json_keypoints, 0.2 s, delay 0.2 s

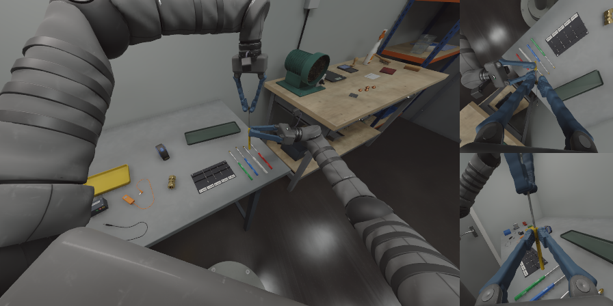R 583 64 177, -28 95 11, 95 29 -13, 7. L 587 86 279, -8 -10 -99, 7 99 -10, 6. Camera 96 21 575, 65 18 -74, 27 -96 0
{"right": {"points": [616.3, -50.2, 164.4, 570.0, 60.4, 179.1, 596.1, 68.4, 175.5]}, "left": {"points": [597.0, 97.8, 398.1, 587.9, 99.4, 277.7, 586.0, 73.4, 280.4]}}

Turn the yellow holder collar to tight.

{"right": {"points": [616.3, -50.2, 164.5, 571.1, 60.8, 179.0, 595.0, 68.1, 175.7]}, "left": {"points": [597.0, 97.8, 398.1, 588.3, 104.8, 277.2, 585.5, 67.9, 281.0]}}
